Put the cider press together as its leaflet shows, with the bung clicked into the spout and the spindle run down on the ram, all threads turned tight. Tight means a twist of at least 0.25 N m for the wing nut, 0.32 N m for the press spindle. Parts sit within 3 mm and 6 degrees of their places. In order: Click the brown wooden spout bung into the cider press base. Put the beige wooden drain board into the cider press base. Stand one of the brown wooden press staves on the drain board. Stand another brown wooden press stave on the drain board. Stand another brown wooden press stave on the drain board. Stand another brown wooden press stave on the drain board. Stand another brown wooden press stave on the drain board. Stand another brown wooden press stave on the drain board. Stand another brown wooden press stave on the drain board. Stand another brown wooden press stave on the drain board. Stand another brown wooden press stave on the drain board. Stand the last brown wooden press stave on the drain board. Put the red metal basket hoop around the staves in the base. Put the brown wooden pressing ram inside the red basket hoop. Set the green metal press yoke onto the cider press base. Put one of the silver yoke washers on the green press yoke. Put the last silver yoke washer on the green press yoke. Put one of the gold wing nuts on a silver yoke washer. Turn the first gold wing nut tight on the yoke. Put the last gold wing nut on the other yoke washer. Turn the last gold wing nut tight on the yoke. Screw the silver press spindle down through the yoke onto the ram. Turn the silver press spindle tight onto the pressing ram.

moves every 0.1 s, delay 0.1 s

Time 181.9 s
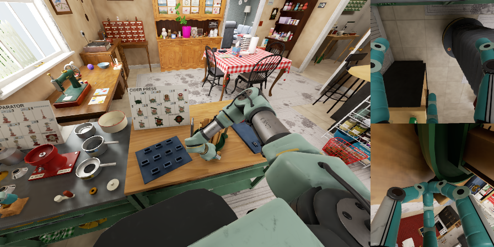C543 R548659348558578524572437529005t500486647i508495643m493495640e565565342 L391579256500600500574500567142t500582647i571459647m429459647e362548200 E478543

hold
R515503501
Ri497510502
hold
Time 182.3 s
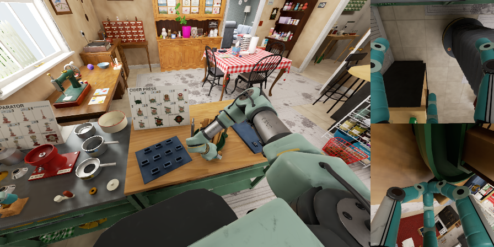C543 R549659348558578524572437529005t500486647i508495642m493496640e566565341 L391579256500600500574500567142t500582647i571459647m429459647e362548200 E478543

Rm499510504
hold
R511502500
R507502500
R501502499i497510502
R493502497m499509504
R488499495500501500500
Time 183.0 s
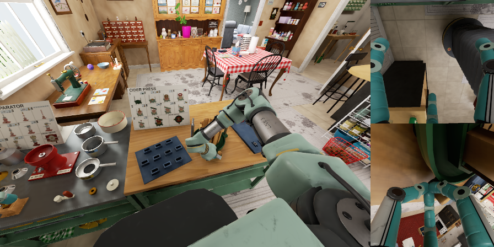C543 R548660347559577524572437529003t500487646i508497643m493498641e565565341 L391579255500600500574500567142t500582647i571459647m429459647e361548199 E478543

R486493493501503504500
R487484491501506510500t500505497i493501497m504500499
R493474489502511516500t500515491i481491486m517491488
R499468488501514521500t500523484i472485473m528485475
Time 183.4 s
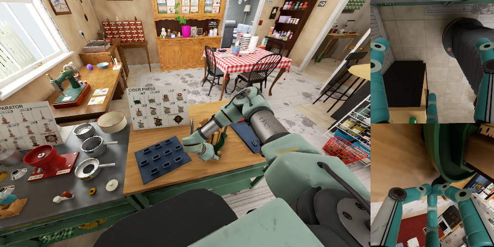C544 R543657345555580522576441525000t500492644i505504644m493504644e562565341 L390579255500600500574500567142t500582647i571459647m429459647e360548198 E478543

R504464487501517523500t500519488i476487479m523487480
R506463487500518524500t500511493i483491487m516491488
R506463487499518524500t500505497i491495494m508495495
R506467488498517521500t500499501i499500500m501500500
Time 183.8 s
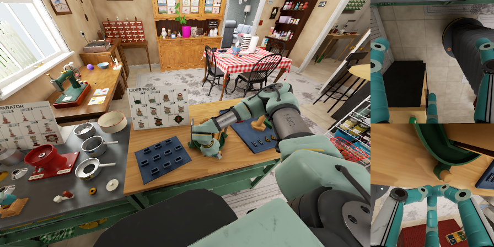C544 R543646341536592514592462509000t500494643i504504643m494503643e580559338 L390579255500600500574500567142t500582647i571459647m429459647e360548199 E478543

R504473490498513516500t500496501i502501501m497502501
R503482493498509511500t500497501m498501501
R501489496499505506500
Rt500509495i489493492m512494493
